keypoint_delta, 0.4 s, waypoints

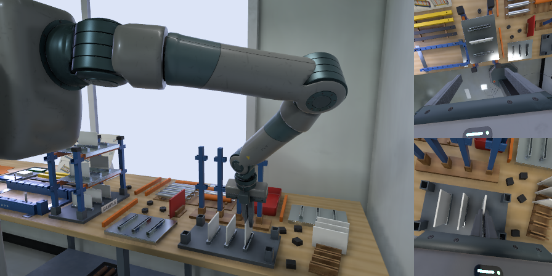R 143 448 902, 12 94 32, 94 0 -35, 4. L -594 31 1160, 0 100 0, 94 0 -35, 128. Base. Camera 1342, 0 17 99, 100 0 0

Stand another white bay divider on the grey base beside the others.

R500504500504500498496500502 L500500501 B500500500
